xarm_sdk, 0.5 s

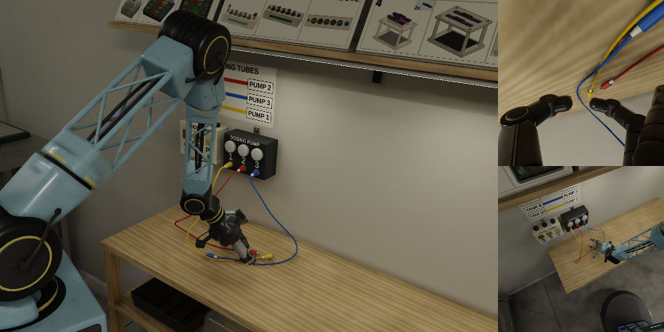R 725 202 876, 60 -13 -79, 36 93 12, 27, tips 0 -26 158, 30 125 157, 0 24 160, -30 125 157. Base. Camera -17 -726 1632, 57 73 -37, 80 -60 5
arm.set_servo_cartesian([724.8, 201.8, 876.1, 171.4, 37.2, 153.6])
arm.set_gripper_position(152)
arm.move_thumb(0.0, -26.3, 158.0)
arm.move_index(30.3, 124.6, 157.1)
arm.move_middle(0.0, 24.3, 159.9)
arm.move_ring(-30.3, 125.0, 156.7)
base.move(0.0, 0.0, 0.0)

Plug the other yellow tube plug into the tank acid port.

arm.set_servo_cartesian([774.8, 208.4, 860.5, 171.3, 37.2, 153.6])
arm.set_gripper_position(105)
arm.move_thumb(0.0, -23.0, 157.9)
arm.move_index(30.3, 124.6, 156.1)
arm.move_middle(0.0, 18.1, 158.8)
arm.move_ring(-30.3, 124.0, 156.7)
base.move(0.1, 0.0, 0.0)
